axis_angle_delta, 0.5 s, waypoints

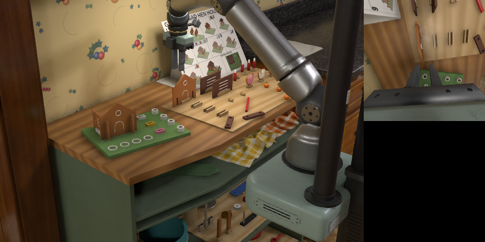R 652 -135 164, 0 0 -100, -100 6 0, 22. Base. Camera -477 1139 748, 60 -68 -43, -75 -66 -1

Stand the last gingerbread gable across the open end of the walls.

position: 0.5 -4.0 -1.7; rotation: -0.06 -0.03 1.00 3.4
